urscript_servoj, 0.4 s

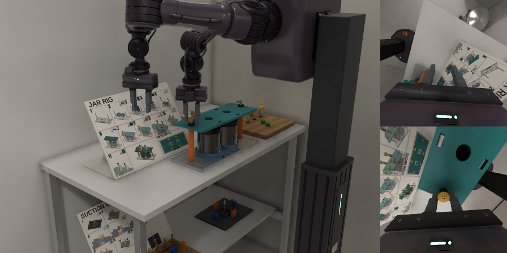R joints 94 -9 -112 86 -67 5 66, 380 111 166, 0 0 -100, -87 -50 0, 29. L joints 111 65 -119 112 -77 5 65, 432 315 243, 0 -1 -100, 94 34 0, 42. Torso joints 865. Base. Camera -578 1242 653, 61 -72 -33, -76 -65 0
servoj([1.6444, -0.1623, -1.9570, 1.5001, -1.1739, 0.0941, 1.1492]) # right
rq_move(188) # right
servoj([1.9459, 1.1305, -2.0801, 1.9489, -1.3512, 0.0848, 1.1343]) # left
rq_move(157) # left
set_torso([0.865])
set_base([0.000, 0.000, 0.0000])

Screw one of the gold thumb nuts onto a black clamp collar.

servoj([1.6423, -0.1606, -1.9590, 1.4987, -1.1728, 0.0932, 1.1464]) # right
rq_move(156) # right
servoj([1.9457, 1.1291, -2.0799, 1.9488, -1.3511, 0.0850, 1.1354]) # left
set_base([0.000, 0.000, 0.0001])
